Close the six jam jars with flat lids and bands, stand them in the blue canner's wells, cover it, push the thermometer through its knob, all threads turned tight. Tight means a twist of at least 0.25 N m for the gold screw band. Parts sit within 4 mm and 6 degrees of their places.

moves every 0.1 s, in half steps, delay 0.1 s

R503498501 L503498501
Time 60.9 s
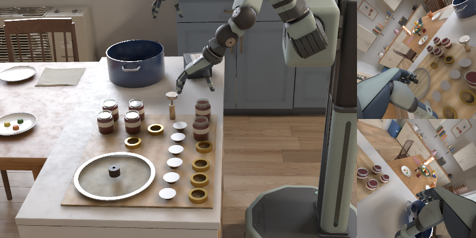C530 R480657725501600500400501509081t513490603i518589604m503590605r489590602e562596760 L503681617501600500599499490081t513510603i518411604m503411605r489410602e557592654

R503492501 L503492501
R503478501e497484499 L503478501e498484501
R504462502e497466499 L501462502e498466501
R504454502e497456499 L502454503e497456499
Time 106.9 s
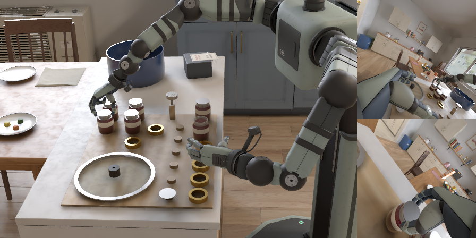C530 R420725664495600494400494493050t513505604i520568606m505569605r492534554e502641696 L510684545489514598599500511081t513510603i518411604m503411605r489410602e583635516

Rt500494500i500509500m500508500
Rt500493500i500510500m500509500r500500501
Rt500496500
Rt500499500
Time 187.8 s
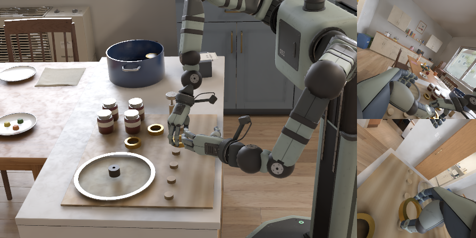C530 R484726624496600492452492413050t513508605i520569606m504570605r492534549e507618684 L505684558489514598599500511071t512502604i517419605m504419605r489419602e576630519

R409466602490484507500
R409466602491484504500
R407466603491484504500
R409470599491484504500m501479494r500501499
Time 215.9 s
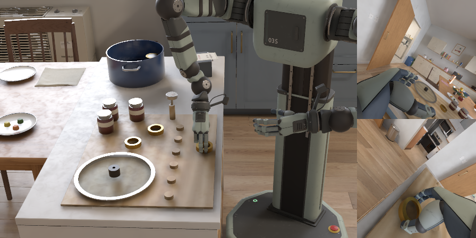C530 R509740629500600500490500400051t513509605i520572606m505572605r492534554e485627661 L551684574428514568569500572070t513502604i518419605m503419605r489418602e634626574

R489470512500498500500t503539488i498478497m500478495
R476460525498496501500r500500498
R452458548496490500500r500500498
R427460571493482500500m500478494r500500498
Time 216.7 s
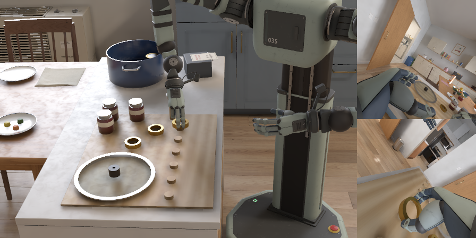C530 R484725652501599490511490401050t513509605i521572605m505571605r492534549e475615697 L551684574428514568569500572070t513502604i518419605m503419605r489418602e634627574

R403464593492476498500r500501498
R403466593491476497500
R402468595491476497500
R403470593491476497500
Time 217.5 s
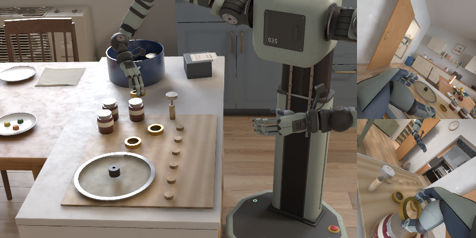C530 R447715686510597478539476411050t513509604i521572605m505571605r492536546e473625725 L551684574428514568569500572070t513502604i518419605m503419605r489418602e634627574

R492502510
hold
hold
hold
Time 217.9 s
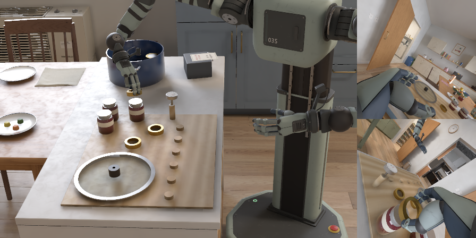C530 R446715687510597478539476411050t513509604i521572605m505571605r492536546e473627727 L551684574428514568569500572070t513502604i518419605m503419605r489418602e634627574

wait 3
R502500499
hold
R501498502
hold
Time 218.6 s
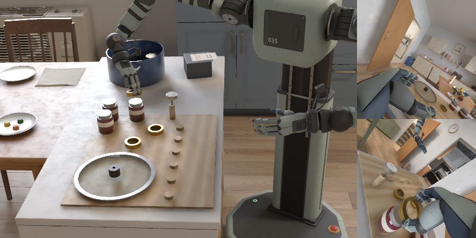C530 R446715687510597478539476411050t513509604i521572605m505571605r492536546e473628727 L551684574428514568569500572070t513502604i518419605m503419605r489418602e634627574

hold
R504518502502498499500
R504534502
R503530501502500499500
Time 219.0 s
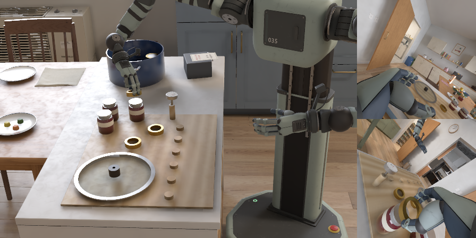C530 R446718687511597479540476412050t513509604i521572605m505571605r492536546e473631727 L551684574428514568569500572070t513502604i518419605m503419605r489418602e634627574

R502516499
R505504497
R509500492502500503500
R510500489512500507500
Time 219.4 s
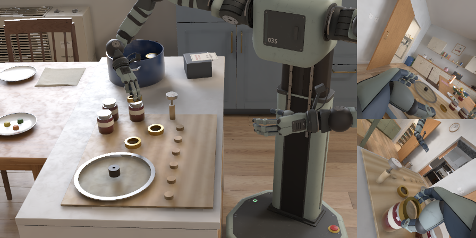C530 R446721687511597479540476411050t513509604i521572605m505571605r492536546e472631726 L551684574428514568569500572070t513502604i518419605m503419605r489418602e634627574

R507502488524500511500
R505502492530500514500
R504504495529500515500
R503504501518500510500
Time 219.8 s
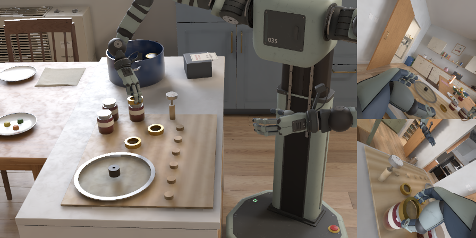C530 R447722685504600493541492409050t513509604i521572605m505571605r492536546e472624716 L551684574428514568569500572070t513502604i518419605m503419605r489418602e634627574

R502502503
hold
R500500504
hold
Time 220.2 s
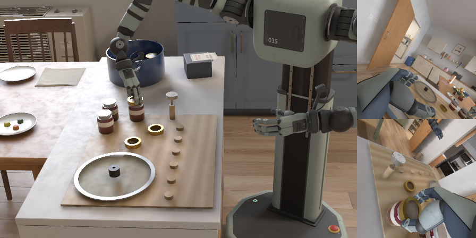C530 R447723685500600501541501409050t513509604i521572605m505571605r492536546e472621711 L551684574428514568569500572070t513502604i518419605m503419605r489418602e634626574

hold
R503504501
R501510502500504500500
R501510502500520500500
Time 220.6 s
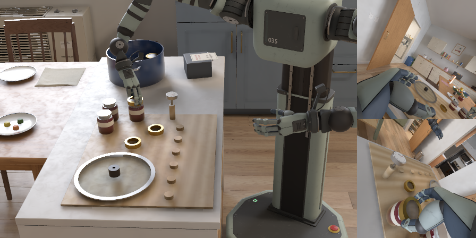C530 R447724685500600501541501409050t513509604i521572605m504571605r492536546e472622711 L551684574428514568569500572070t513502604i518419605m503419605r489418602e634627574

R500506504500544500500e507488522
R500506504500578500500
R500506504500604500500
R500506504500614500500
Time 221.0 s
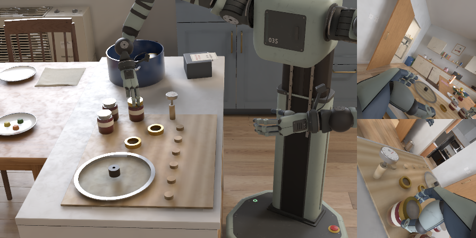C530 R447725685501600500502500400050t513509604i521572605m505571605r492536546e474617716 L551684574428514568569500572070t513502604i518419605m503419605r489418602e634627574

R502506506502612499500
R502506506503592501500
R503504505501566502500
R502492503500536500500
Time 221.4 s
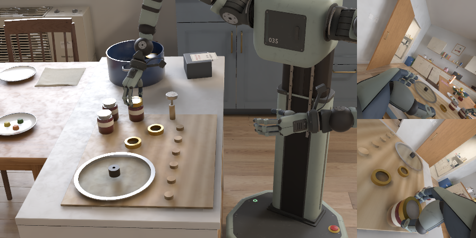C530 R447725685501600500436500423050t513509604i521571605m505571605r492536546e477611716 L551684574428514568569500572070t513502604i518419605m503419605r489418602e634627574

R502476503500512500500
R505452490500490500500t502540488i497478496m501479495
R516434473500474500500e528448470 L502498503
R530432443500446500500e526454452 L490502507500502500500
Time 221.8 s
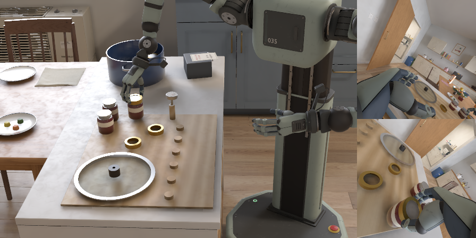C530 R447719684501600500433501426050t513509604i520571605m505571605r492536546e481603712 L550684574428514568569500572070t513502604i518419605m503419605r489418602e634626574

R543442415500422500500 L469508515501506502500
R549452395500402500500 L437516531500510500500
R552456388500392500500 L409520544500514500500
R552460388502390499500 L391522552500516500500
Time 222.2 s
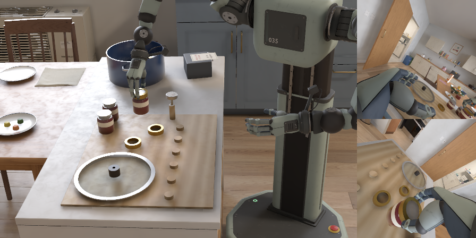C530 R456707666500600501485501401050t512509604i520571605m505571605r492536546e485599701 L541686579432514572573500569070t513502604i518419605m503419605r489418602e624630573

R555458386500390500500e505510430 L384524556500516500500
R557456385499390498500e503518427 L383524559500516500500
R557456389500392500500e502528418 L388524558500516500500
R557458392500390500500 L387522557500516500500
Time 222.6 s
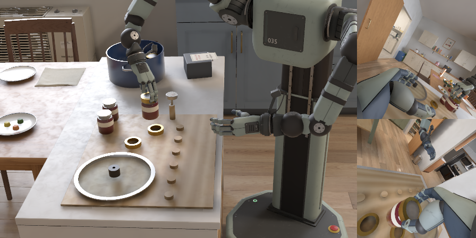C530 R466699642500600501561501421050t512509604i520571605m505571605r492536546e486601685 L517692591442513580581500559070t513502604i518419605m503419605r489418602e604639576

R554462399500390500500 L385524558500518500500
R543470422502390499500 L388524558498516501500
R530480450502390499500 L393524559498514501500
R513490480500392500500t505540487 L413518561500510500500
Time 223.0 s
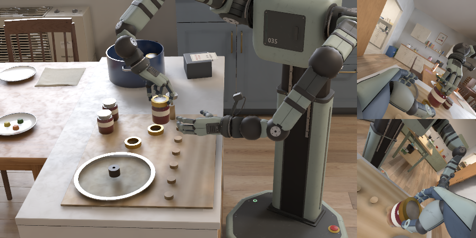C530 R476693623499600501599501490050t512509604i520571605m505571605r492536546e486614669 L493697603452513587588500548070t513502604i518419605m503419605r489418602e586653586

R506494498500394500500 L432514565500506500500
R505496504501398502500 L455510563
R507496503501402502500 L471508559
R506498501501426502500e527516461 L484504541
